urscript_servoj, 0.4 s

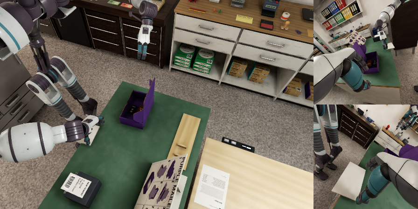R joints 44 74 -61 121 96 -52 -60, 411 -263 880, 0 0 -100, -3 100 0, 107, tips 21 -6 153, 30 122 155, 5 122 155. L joints 92 78 -90 124 111 -45 -29, 494 225 1078, -9 -18 -98, -42 90 -13, 37, tips 19 -26 153, 30 -84 155, 6 -84 155. Torso joints 547. Base. Camera 903 -651 1879, -19 56 -81, 94 35 3
servoj([0.7726, 1.2910, -1.0602, 2.1149, 1.6785, -0.9067, -1.0478]) # right
rq_move(26) # right
set_thumb([0.021, -0.006, 0.153]) # right
set_index([0.030, 0.122, 0.155]) # right
set_middle([0.005, 0.122, 0.155]) # right
servoj([1.6001, 1.3530, -1.5719, 2.1584, 1.9427, -0.7914, -0.5101]) # left
rq_move(176) # left
set_thumb([0.019, -0.026, 0.153]) # left
set_index([0.030, -0.084, 0.155]) # left
set_middle([0.006, -0.084, 0.155]) # left
set_torso([0.547])
set_base([0.000, 0.000, 0.0000])

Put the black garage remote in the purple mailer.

servoj([0.7403, 1.3427, -1.0617, 2.1661, 1.6930, -0.8814, -1.0697]) # right
rq_move(0) # right
set_thumb([0.022, -0.025, 0.146]) # right
set_index([0.030, 0.142, 0.148]) # right
set_middle([0.006, 0.139, 0.149]) # right
servoj([1.6002, 1.3531, -1.5720, 2.1588, 1.9418, -0.7915, -0.5093]) # left
rq_move(177) # left
set_index([0.030, -0.083, 0.155]) # left
